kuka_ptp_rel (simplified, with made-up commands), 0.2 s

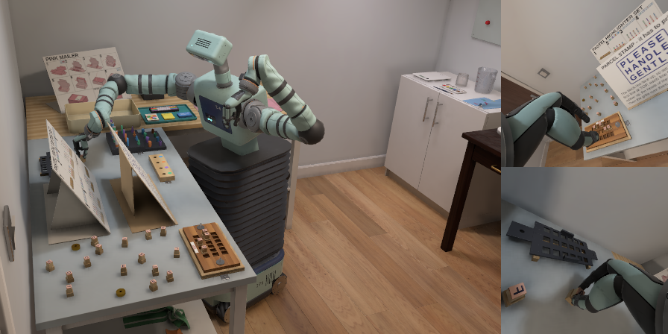R joints 89 63 -77 96 97 -119 159, 602 -300 40, 0 0 -100, 43 -90 0, 3, tips 13 29 105, 13 51 106, 5 37 59. L joints 28 98 43 110 -132 134 162, 400 400 361, 1 0 -100, -100 0 -1, 10, tips 13 -23 105, 13 -56 106, 6 -36 62. Torso joints 141. Base. Camera 1427 1553 970, -63 -64 -44, -73 68 5

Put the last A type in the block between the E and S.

R: PTP_REL {A1 4.46, A2 1.86, A3 0.31, A4 0.93, A5 5.84, A6 -4.03, A7 0.50}
R: GRIP(0.0)
R: SET_index({index_x 0.5, index_y -0.9, index_z 0.3})
R: SET_middle({middle_x 0.0, middle_y 0.1, middle_z -1.0})
L: GRIP(10.6)
